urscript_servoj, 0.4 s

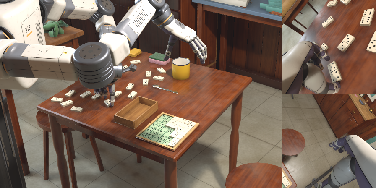R joints 90 14 -76 86 -126 91 -113, 625 17 375, 0 0 -100, 100 0 0, 96, tips 15 -12 123, 21 106 124, 4 106 125, -13 107 122, -28 104 102. L joints 57 56 -106 118 63 -100 -162, 279 325 24, -1 1 -100, 59 -81 -2, 38, tips 15 -10 124, 15 -83 125, 6 -44 74, -10 -40 66, -22 -39 59. Torso joints 735. Base. Camera 687 -1289 983, -14 86 -49, 99 13 -5
servoj([1.5718, 0.2391, -1.3207, 1.4964, -2.1982, 1.5871, -1.9702]) # right
rq_move(0) # right
set_thumb([0.015, -0.012, 0.123]) # right
set_index([0.021, 0.106, 0.124]) # right
set_middle([0.004, 0.106, 0.125]) # right
set_ring([-0.013, 0.107, 0.122]) # right
set_little([-0.028, 0.104, 0.102]) # right
servoj([0.9981, 0.9812, -1.8440, 2.0620, 1.0942, -1.7411, -2.8203]) # left
rq_move(154) # left
set_thumb([0.015, -0.010, 0.124]) # left
set_index([0.015, -0.083, 0.125]) # left
set_middle([0.006, -0.044, 0.074]) # left
set_ring([-0.010, -0.040, 0.066]) # left
set_little([-0.022, -0.039, 0.059]) # left
set_torso([0.735])
set_base([0.000, 0.000, 0.0000])

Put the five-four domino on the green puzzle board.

servoj([1.5717, 0.2379, -1.3210, 1.4944, -2.1983, 1.5866, -1.9709]) # right
servoj([0.9829, 0.9699, -1.8498, 2.0357, 1.0800, -1.7220, -2.8249]) # left
rq_move(181) # left
set_thumb([0.015, -0.017, 0.125]) # left
set_index([0.015, -0.074, 0.125]) # left
set_middle([0.006, -0.044, 0.073]) # left
set_little([-0.021, -0.039, 0.059]) # left
